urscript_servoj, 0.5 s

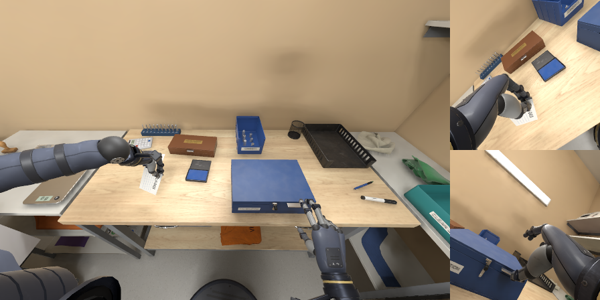R joints 47 66 -123 141 -80 -90 112, 359 -188 1077, 85 14 -50, 50 8 86, 86, tips 15 -4 124, 24 97 126, 6 98 126, -10 41 66, -22 39 60. L joints 104 82 -117 126 60 -58 56, 447 336 1062, -12 -3 -99, -99 -4 12, 0, tips 15 -40 124, 23 -51 126, 7 -52 126, -10 -43 56, -22 -42 51. Torso joints 824. Base. Head 10 43. Camera 131 14 1540, 72 12 -69, 17 -99 0
servoj([0.8253, 1.1525, -2.1505, 2.4651, -1.3968, -1.5763, 1.9483]) # right
rq_move(27) # right
set_thumb([0.015, -0.004, 0.124]) # right
set_index([0.024, 0.097, 0.126]) # right
set_middle([0.006, 0.098, 0.126]) # right
set_ring([-0.010, 0.041, 0.066]) # right
set_little([-0.022, 0.039, 0.060]) # right
servoj([1.8196, 1.4295, -2.0410, 2.1963, 1.0424, -1.0155, 0.9790]) # left
rq_move(255) # left
set_thumb([0.015, -0.040, 0.124]) # left
set_index([0.023, -0.051, 0.126]) # left
set_middle([0.007, -0.052, 0.126]) # left
set_ring([-0.010, -0.043, 0.056]) # left
set_little([-0.022, -0.042, 0.051]) # left
set_torso([0.824])
set_base([0.000, 0.000, 0.0000])
set_head([0.1706, 0.7584])

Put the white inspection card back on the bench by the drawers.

set_thumb([0.016, -0.004, 0.124]) # right
set_little([-0.021, 0.039, 0.060]) # right
servoj([1.8780, 1.3974, -2.0947, 2.1495, 1.0805, -1.1752, 1.2981]) # left
set_thumb([0.016, -0.054, 0.119]) # left
set_index([0.021, -0.042, 0.122]) # left
set_middle([0.006, -0.045, 0.122]) # left
set_base([0.000, 0.000, 0.0002])
